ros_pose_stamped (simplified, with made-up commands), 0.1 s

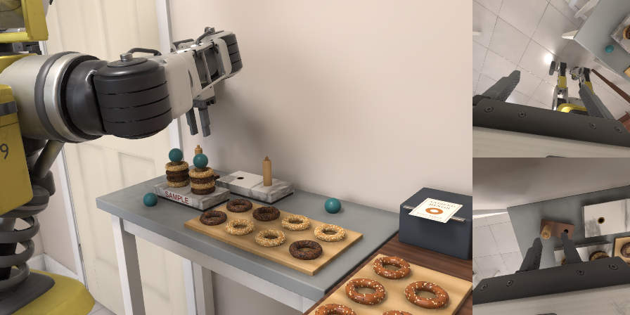R 589 -26 976, 12 -5 -99, -29 -96 1, 36. L 300 269 1140, 0 0 -100, 0 -100 0, 110. Base. Camera -439 -580 1233, 88 39 -28, 39 -92 -6
right_pose: {position: {x: 0.5887, y: -0.0259, z: 0.9762}, orientation: {x: 0.987, y: -0.144, z: 0.065, w: 0.014}}
right_gripper: {position: 0.0357}
left_pose: {position: {x: 0.3004, y: 0.2695, z: 1.1401}, orientation: {x: -1.000, y: 0.000, z: 0.000, w: 0.000}}
left_gripper: {position: 0.1100}
base: {forward: 0.0000, left: 0.0000, turn_left: 0.000}

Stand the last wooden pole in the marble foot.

right_pose: {position: {x: 0.5935, y: -0.0138, z: 0.9635}, orientation: {x: 0.987, y: -0.144, z: 0.067, w: 0.012}}
left_pose: {position: {x: 0.3003, y: 0.2692, z: 1.1401}, orientation: {x: -1.000, y: 0.000, z: 0.000, w: 0.000}}
base: {forward: 0.0000, left: 0.0001, turn_left: 0.000}
